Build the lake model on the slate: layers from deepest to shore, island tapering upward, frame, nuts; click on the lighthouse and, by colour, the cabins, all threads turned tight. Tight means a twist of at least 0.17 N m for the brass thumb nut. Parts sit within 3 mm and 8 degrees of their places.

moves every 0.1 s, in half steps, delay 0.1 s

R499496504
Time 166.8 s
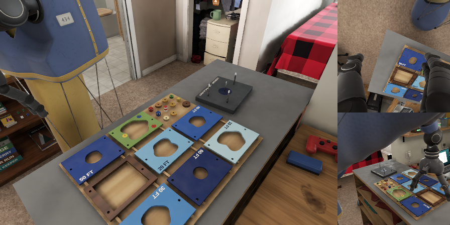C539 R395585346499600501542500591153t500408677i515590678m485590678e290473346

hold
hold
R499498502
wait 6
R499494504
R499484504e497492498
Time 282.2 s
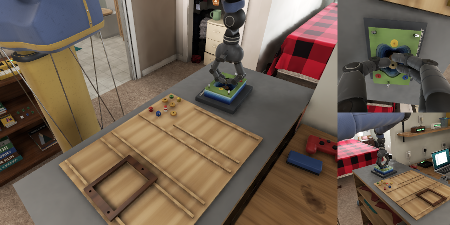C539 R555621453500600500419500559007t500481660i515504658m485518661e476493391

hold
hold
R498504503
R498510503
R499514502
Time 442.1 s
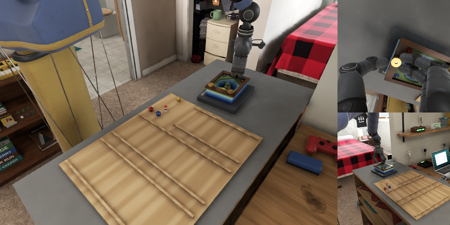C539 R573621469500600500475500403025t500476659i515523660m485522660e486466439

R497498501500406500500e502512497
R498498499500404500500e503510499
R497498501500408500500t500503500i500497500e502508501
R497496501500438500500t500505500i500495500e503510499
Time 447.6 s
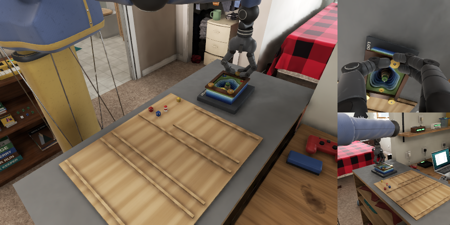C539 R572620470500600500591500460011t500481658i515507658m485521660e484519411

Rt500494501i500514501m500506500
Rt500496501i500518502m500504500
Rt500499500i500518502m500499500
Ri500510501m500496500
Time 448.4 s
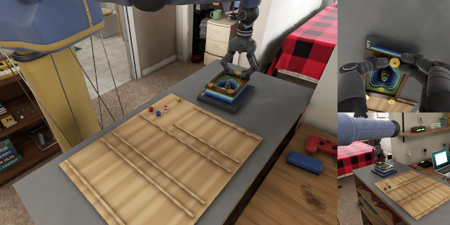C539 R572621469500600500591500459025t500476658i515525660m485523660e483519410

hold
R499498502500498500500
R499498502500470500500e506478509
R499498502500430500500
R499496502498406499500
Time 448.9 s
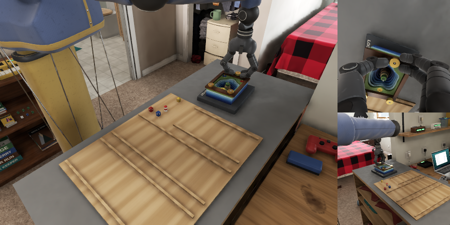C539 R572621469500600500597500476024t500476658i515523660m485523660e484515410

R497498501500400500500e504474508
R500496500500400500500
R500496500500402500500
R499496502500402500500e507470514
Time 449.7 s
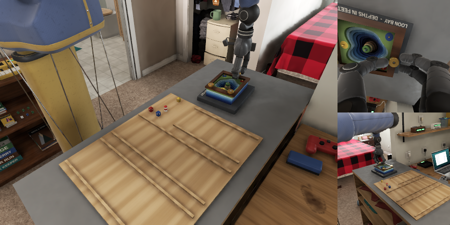C539 R573621468500600500538500592024t500476658i515523660m485523660e485503412

R501498503500398500500
R501500503500396500500
R502496501501396498500e503464521
R501496503499394497500
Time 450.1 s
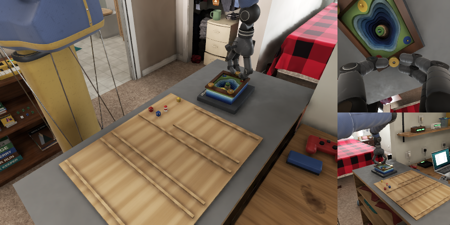C539 R573621469499600500463500593024t500476658i515523660m485523660e486495416

R499496504498394499500
R499494504498392499500
R498498506500392500500e505462537
R498498506500390500500
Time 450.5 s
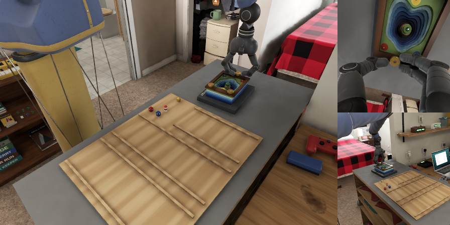C539 R573621469500600500407500536024t500476658i515523660m485523660e486485421

R499496504499390497500
R498498503499390497500
R498496503500390500500
R497496505500392500500e500466550
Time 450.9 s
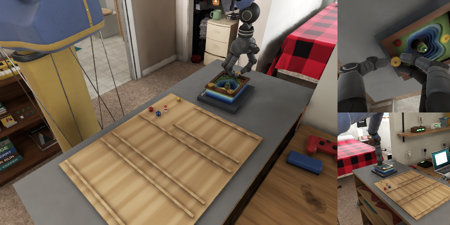C539 R573621469500600500411500454024t500476658i515523660m485523660e486475428

R498496503500396500500
R495496504498400499500
R496496502499402497500e502494518
R497498501501406498500e502508497
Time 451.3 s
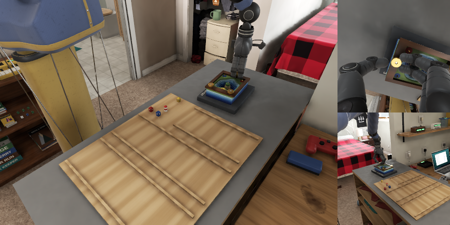C539 R573621470500600499481499402024t500476658i515523660m485523660e486465439

R497500501500408500500e502512497
R497498501500406500500e503512499
R497496501500404500500i500499500e503510499
R497496501500430500500t500504500i500495500e503510499
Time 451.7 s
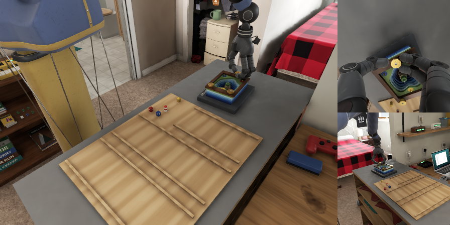C539 R573621469500600500542500409024t500476658i515523660m485523660e486466439

R496496502500468500500
Rt500504500i500495500
R499498502t500503500i500495500
Rt500503500i500495500
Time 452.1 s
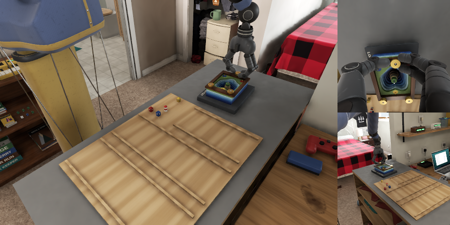C539 R572621469500600500569500428017t500481658i515517660m485523660e486465439

Rt500503500i500495500
Rt500498500i500500499
Rt500501498i500498498m500496498
Rt500505496i500496497m500494497
Rt500507496i500494497m500493497
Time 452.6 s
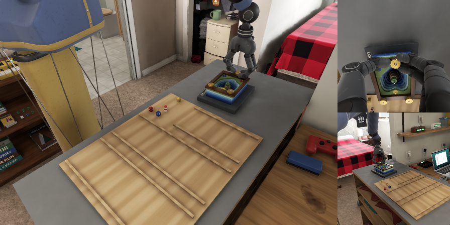C539 R572621469500600500569500427014t500482658i515514660m485522660e486465439

Rt500505498i500495498m500495498
Rt500503499m500496499
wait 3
R499498502498508499500
R499498502500548500500
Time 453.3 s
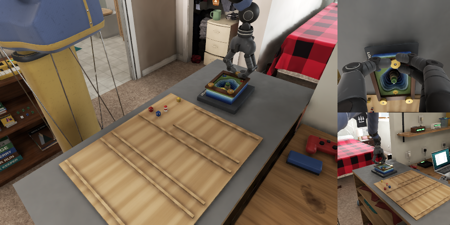C539 R573621469500600500567500426012t500483657i515513659m485521660e486466438

R499498502500588500500
R499498502500606500500t500505498i500495498m500494498
R499498502500610500500t500506498m500493498
R496498502500612500500t500506497i500494497m500493497
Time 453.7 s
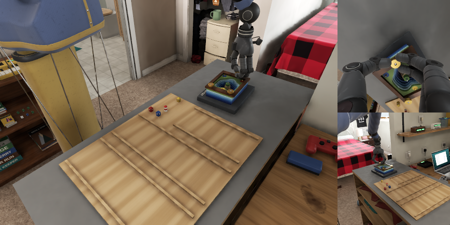C539 R573621469500600500511500401011t500483657i515513659m485521660e486471432

R496498502500612500500
R495500504499610502500
R495498504501612503500i500493497
R497498505500610500500
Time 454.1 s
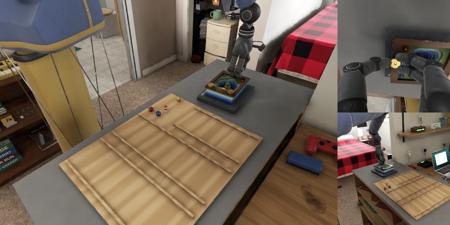C539 R574621469500600500432500426011t500483657i515513660m485520660e486481423

R494500506500610500500
R494500506500610500500
R496500507499608502500
R497500508499604502500e504544498
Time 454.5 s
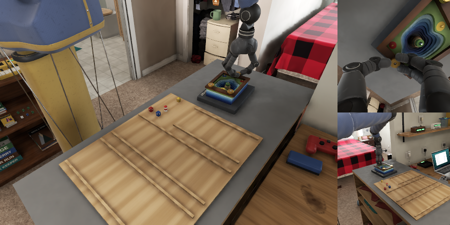C539 R573621468500600500400500501011t500483658i515512660m485519659e486492416

R497500508500604500500
R497500508500604500500
R499500509499602502500
R499500509499600502500
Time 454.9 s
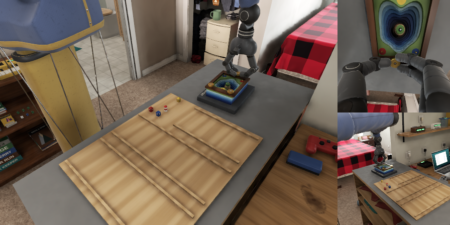C539 R573621468500600500437500577011t500483657i515513660m485519659e485503412

R499500509500602500500
R500500507500600500500e501534506
R501500506500602500500
R503500507500602500500
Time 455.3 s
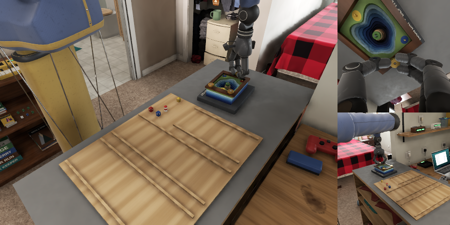C539 R572621468500600500499500600010t500483658i515512660m485518659e484508410

R503500507502598501500m500497499
R502502504502596501500
R502500504499596502500e501526513
R502500504499598502500
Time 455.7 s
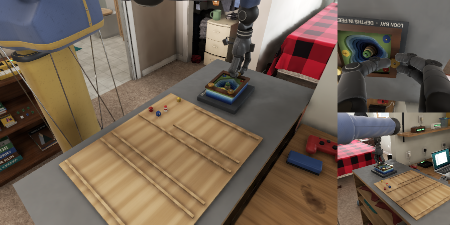C539 R572621469500600500573500568011t500482658i515512659m485518659e484517410

R502500504500596500500e500520507
R502500501500594500500e502510508
R502500501500594500500e502504508
R502500501500594500500e503502509
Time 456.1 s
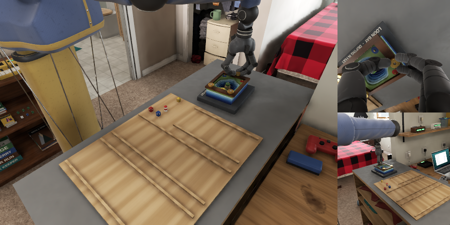C539 R572621469500600500599500512011t500482658i515512659m485518659e483519410

R500500500500592500500t500506497i500496497m500498499e505506511
R500500500500560500500t500502499i500498499m500499500
R498500499500524500500t500499500i500501500m500501500
Rt500498500i500502500m500502500
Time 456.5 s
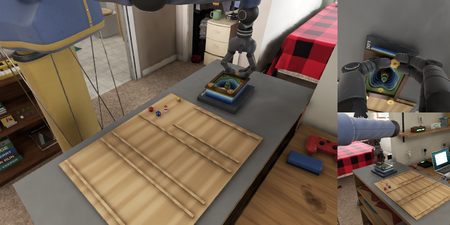C539 R572621470500600500592500460012t500482657i515512659m485519659e484519410

Rt500497500i500503500m500503500
R498500499t500496500i500504500m500504500
Rt500495501i500509500m500504500
Rt500498501i500510501m500501501
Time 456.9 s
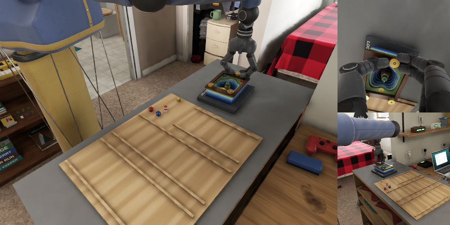C539 R572621469500600500591500459021t500477658i515518660m485523659e483520410

Ri500507501
Ri500502500
Ri500499500
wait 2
R499498502500458500500e508474510
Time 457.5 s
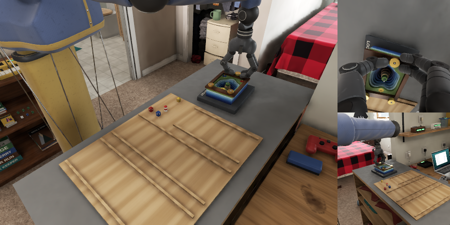C539 R572621469500600500591500460024t500476658i515523660m485523660e483520410

R499498502500416500500
R499496502500402500500
R497498501500400500500e506472509
R500496500500400500500
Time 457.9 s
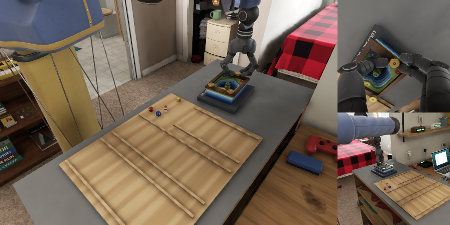C539 R572621469500600500600500509024t500476658i515523660m485522660e484514410

R499496502500400500500
R501496503500402500500
R501498503498402499500e505468518
R502496501499400497500
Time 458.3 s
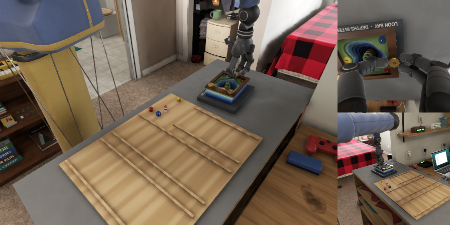C539 R572621469499600500566500575024t500476658i515523660m485522660e485507411

R501496503500400500500
R499498502500398500500
R501496503500398500500e506464520
R501496503498398499500
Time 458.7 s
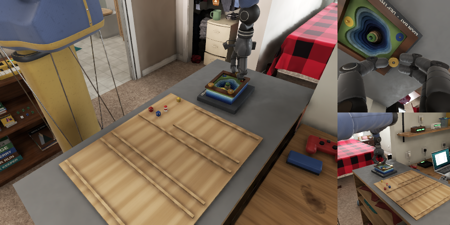C539 R573621468500600500485500599024t500476659i515523660m485522660e486496415

R502496504498396499500
R499496504500394500500e505464529
R499496504500394500500
R499496504501392498500
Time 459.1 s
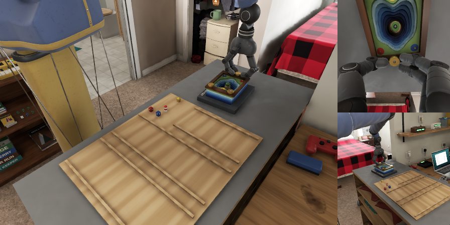C539 R573621469500600500425500566024t500476659i515523660m485522660e486489418

R499496504501392498500e503458535
R498498503498390499500
R498496506498392499500
R498496506500392500500
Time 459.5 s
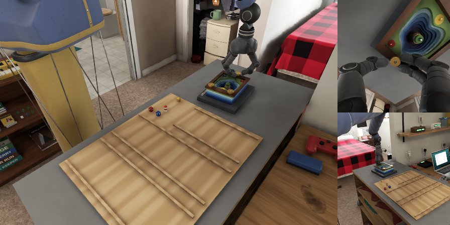C539 R573621469500600500403500478024t500476659i515523660m485522660e487476428

R498496503501392498500
R498498503501390498500
R498496503498396499500
R495496504498402499500
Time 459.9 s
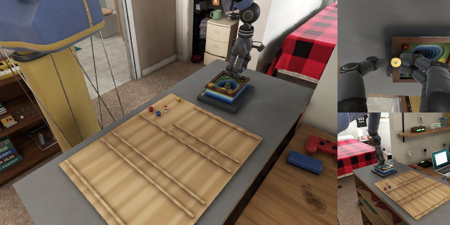C539 R573621469500600500442500418024t500476659i515523660m485522660e486470434

R495496504501406498500e502496516
R497496501500406500500e502510497
R498498499500404500500e502512497
R498498499500406500500e502508501
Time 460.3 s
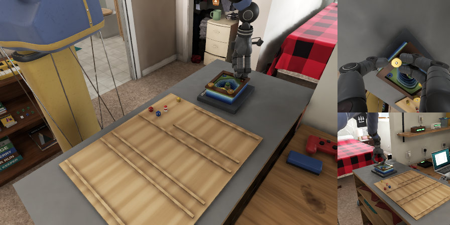C539 R573621470500600500513500401024t500476659i515523660m485523660e486466439

R496498502500408500500t500503500i500496500e503510499
R496496502500442500500t500504500i500495500
R496498502500478500500t500504500i500495500
Rt500503500i500495500
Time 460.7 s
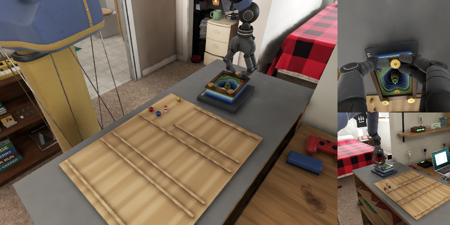C539 R572621469500600500567500426021t500479658i515520660m485523660e486465439

R499498502t500503500i500495500
Rt500503500i500495500
Rt500503500i500494500
Rt500498500i500494500
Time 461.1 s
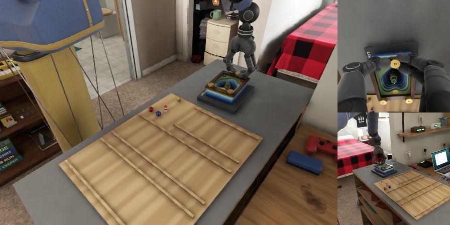C539 R572621469500600500569500427015t500482659i515515661m485523660e486465439

Ri500494499
Rt500501499i500498498m500499499
Rt500505497i500497497m500496498
Rt500508496i500495496m500494497
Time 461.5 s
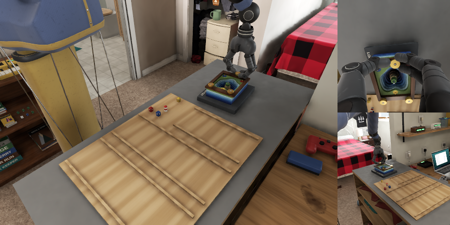C539 R573621469499600500569500427013t500481658i515511660m485523660e486465439

Rt500506497i500495497m500495498
Rt500504498
Ri500497499
Rt500505498i500496499m500494498
Rt500506497i500496498
R497496501500506500500i500495498m500493498e502516489
R499496502500540500500m500493497e504532469
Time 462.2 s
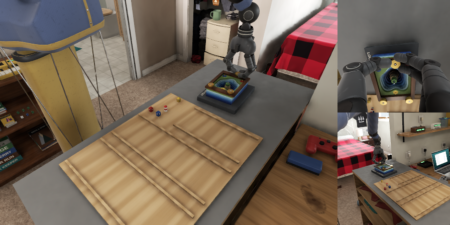C539 R573621470499600500568500427009t500484658i515509659m485522660e486466438

R499498502500582500500t500507497i500494498m500491497
R497498501500604500500
R497498501500610500500
R496498502500612500500t500507496i500495497
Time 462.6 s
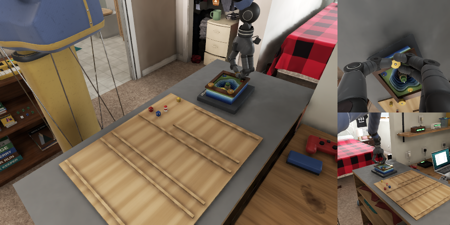C539 R573621470500600500524500403008t500485658i515508660m485522660e486472431

R496498502500610500500m500490496
R495500504499610502500
R494500506499610502500
R494500506500612500500
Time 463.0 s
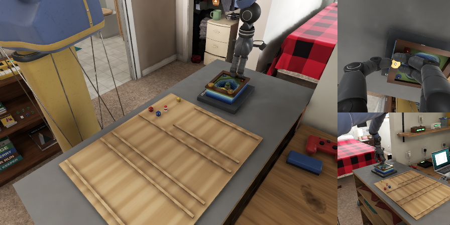C539 R574621469500600500444500417008t500485658i515508660m485521660e486482423

R494500506500612500500
R493500507500610500500
R495500508500606500500
R496500509499606502500e504546498
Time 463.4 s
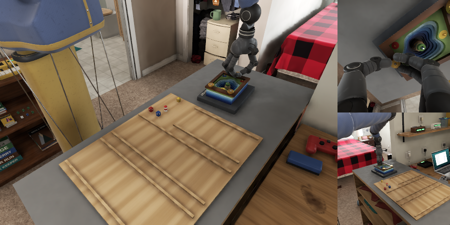C539 R574621468500600500400500496008t500484658i515508659m485521660e486495414

R496500509499606502500e503546502
R498500511500604500500e501546498
R500500512500604500500e501544503
R501500510500600500500e499540504
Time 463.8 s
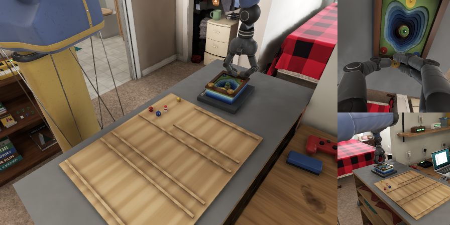C539 R573621467500600500421500561008t500484658i515507659m485521660e485501412

R501500510500600500500
R502500511500602500500t500508496i500496499
R503500509502602501500
R504500508502600501500i500495497m500493497
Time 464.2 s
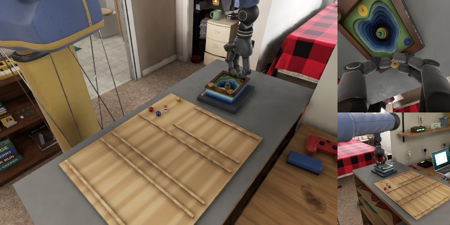C539 R572621468501600500495500600008t500483658i515507659m485520660e484511409

R506502506499600502500
R506502506499598502500e503526517
R505500503500594500500e502520508
R505500503500594500500
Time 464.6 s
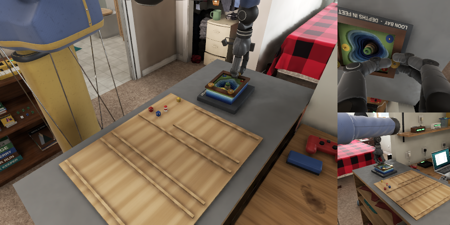C539 R572621469500600500556500583008t500483658i515506659m485520660e484516410

R504500501500594500500e502520511
R504500501500594500500e504510512
R503500499500594500500e503504509
R503500499502596501500e501500506
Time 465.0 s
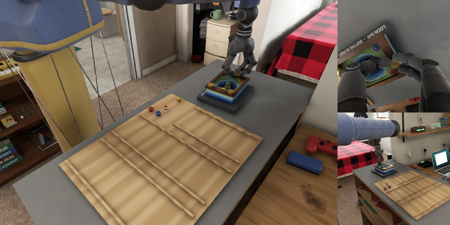C539 R572621470500600500598500519008t500483658i515506659m485520660e484519410

R501500498502598501500e503502507
R501500498500570500500t500504498i500498499m500497499
R499500497500532500500t500499500i500501500m500499500
Rt500498500i500502500m500501500
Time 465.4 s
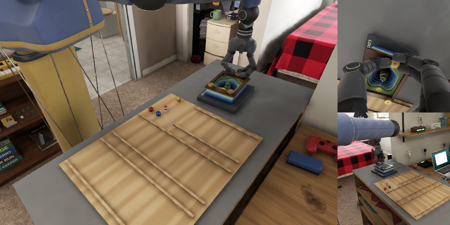C539 R572621470500600500593500463008t500483658i515506659m485520660e484519411

Rt500497500i500503500m500503500
Rt500497500i500504500m500504500
R498500496t500494501i500513501m500506500
Rt500495500i500517501m500503499
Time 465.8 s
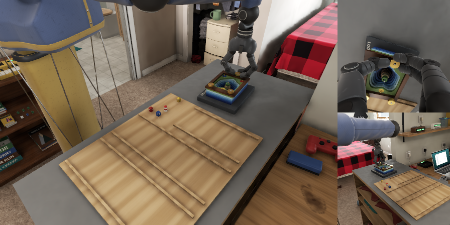C539 R572621470500600500592500460014t500480658i515508658m485523660e484519411

Rt500498500i500517501m500499499
Ri500511501m500496500
Ri500501501
Ri500497500
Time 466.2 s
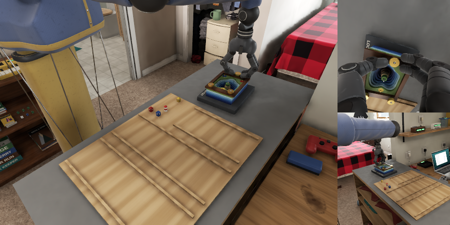C539 R572621469500600500592500460027t500476658i515527660m485524660e483520410

Ri500496500
hold
hold
R499498502498458499500e506474509
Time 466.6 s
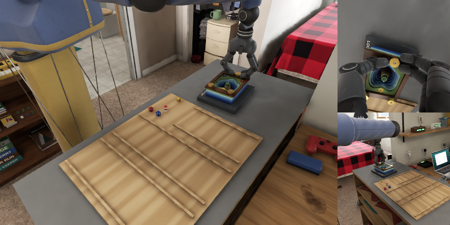C539 R572621469500600500592500460025t500476658i515523660m485522660e483520410

R499498502498416499500
R499496502500402500500
R497498501500400500500e506472509
R500496500500400500500
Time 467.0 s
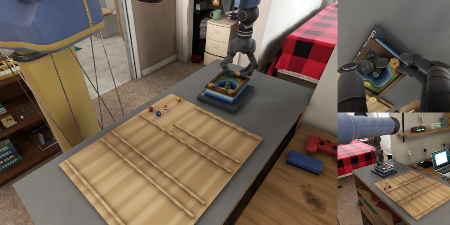C539 R572621469500600500600500509024t500476658i515523660m485522660e484514410

R499496502500402500500
R499496502500402500500
R502496501500400500500e506468513
R501498503500400500500
